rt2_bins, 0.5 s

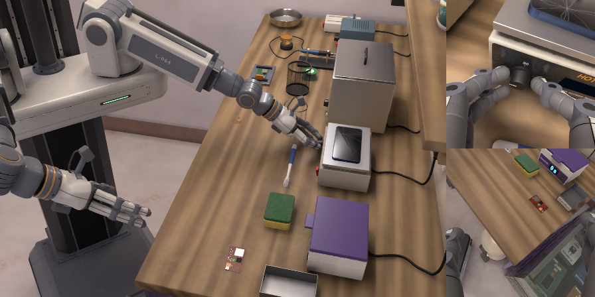R 566 -10 203, 7 77 -64, 96 12 24, 126, tips 0 -75 146, 12 74 147, -12 74 147. L 437 601 32, 53 61 -59, 82 -54 18, 23, tips 0 20 145, 12 -20 146, -12 -20 147. Camera 1246 -174 852, -69 39 -61, 51 86 -1

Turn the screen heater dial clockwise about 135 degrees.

0 128 128 128 128 128 128 0 128 128 128 128 128 128 128 128 128 128 128 128 128 128 128 247 128 117 125 128 136 126 128 138 125
